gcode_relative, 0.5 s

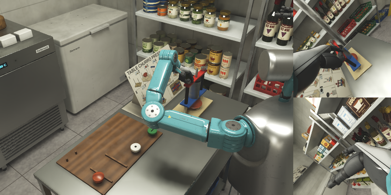R 499 -317 547, 86 50 3, 50 -86 -2, 96, tips 15 -12 123, 21 106 124, 4 106 125. L 533 191 233, 1 0 -100, -41 91 0, 0, tips 33 -78 95, 34 -112 120, 6 -41 64. Base. Camera -438 817 991, 74 -33 -59, -41 -91 0

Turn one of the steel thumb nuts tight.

T2 G91 G1 X-5.6 Y11.0 Z0.2
T2 M100 (index) -3.2 2.2 1.8
